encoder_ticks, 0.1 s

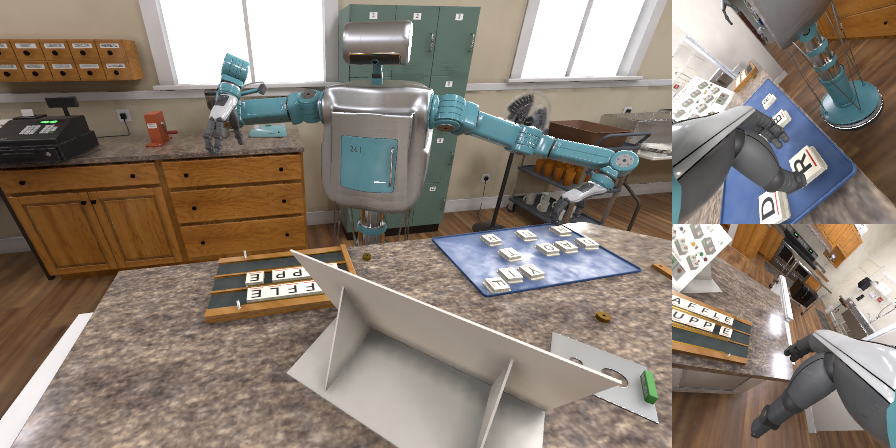R joints 68 73 -30 125 76 -97 42, 421 -342 314, 0 0 -100, 100 0 0, 96, tips 15 -12 123, 21 106 124, 4 106 125. L joints -51 53 71 54 100 -110 -126, 35 662 55, 2 -2 -100, -49 87 -3, 52, tips 15 -13 125, 21 -80 126, 4 -80 126. Torso joints 368. Base. Camera 1155 260 542, -82 -30 -48, -34 94 -1
2824,2876,1707,3471,2912,949,2531,96,15,-12,123,21,106,124,4,106,125,1463,2646,2856,2661,3182,801,616,52,15,-13,125,21,-80,126,4,-80,126,368,0,0,2048

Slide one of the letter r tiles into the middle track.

2825,2875,1706,3471,2911,947,2531,96,15,-12,123,21,106,124,4,106,125,1462,2647,2854,2653,3175,803,610,52,14,-13,125,21,-81,126,4,-80,126,368,0,0,2048
